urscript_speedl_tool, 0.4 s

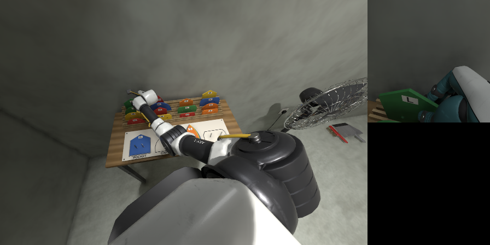R -318 607 592, -58 81 1, -11 -8 99, 2, tips 15 36 125, 21 52 126, 4 53 126, -13 53 122, -28 52 109. Base. Head -37 55. Camera 727, 0 82 57, 100 0 0

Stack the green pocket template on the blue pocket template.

speedl(in_tool([0.013, 0.004, -0.019, -0.01, 0.00, -0.17]), a=5)
rq_move(254)
set_thumb([0.012, 0.086, -0.058])
set_index([-0.005, -0.047, -0.026])
set_middle([0.002, -0.022, -0.013])
set_ring([0.000, -0.010, -0.003])
set_little([0.000, -0.003, 0.000])
set_base([0.000, 0.000, 0.000])
set_head([0.00, 0.00])
